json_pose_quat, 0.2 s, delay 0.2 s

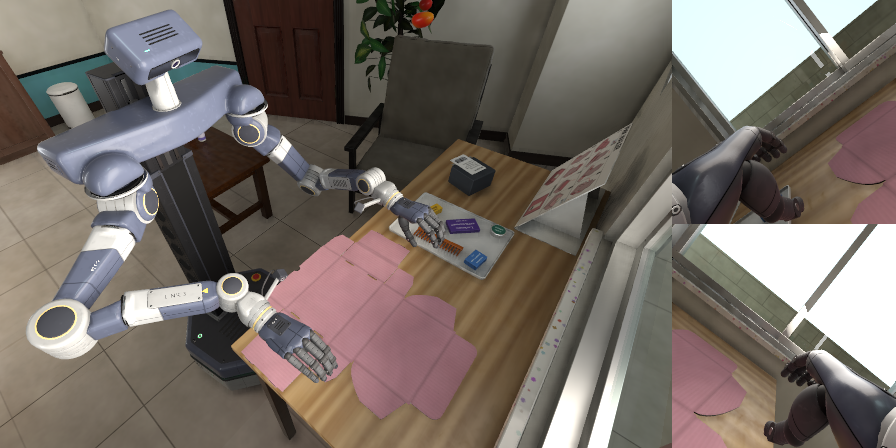R 620 -227 905, 62 -3 -79, 79 -5 62, 66, tips 15 7 124, 21 87 126, 4 87 125, -12 88 122, -27 90 109. L 683 207 905, 60 -14 -79, -77 18 -62, 66, tips 15 -7 124, 21 -87 126, 4 -88 125, -12 -88 122, -27 -90 109. Base. Camera 831 -468 1621, -39 60 -70, 85 53 -2
{"right": {"position": [0.620, -0.227, 0.905], "rotation": [0.236, 0.688, 0.648, 0.224], "gripper": 0.066, "thumb": [0.015, 0.007, 0.124], "index": [0.021, 0.087, 0.126], "middle": [0.004, 0.087, 0.125], "ring": [-0.012, 0.088, 0.122], "little": [-0.027, 0.090, 0.109]}, "left": {"position": [0.683, 0.207, 0.905], "rotation": [0.202, -0.588, 0.741, -0.255], "gripper": 0.066, "thumb": [0.015, -0.007, 0.124], "index": [0.021, -0.087, 0.126], "middle": [0.004, -0.088, 0.125], "ring": [-0.012, -0.088, 0.122], "little": [-0.027, -0.090, 0.109]}, "base": [0.000, 0.000, 0.000]}

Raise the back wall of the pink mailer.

{"right": {"position": [0.620, -0.228, 0.875], "gripper": 0.065, "index": [0.021, 0.088, 0.126], "middle": [0.004, 0.088, 0.125]}, "left": {"position": [0.683, 0.208, 0.874], "rotation": [0.202, -0.587, 0.741, -0.255], "thumb": [0.015, -0.006, 0.124], "index": [0.021, -0.088, 0.126]}}
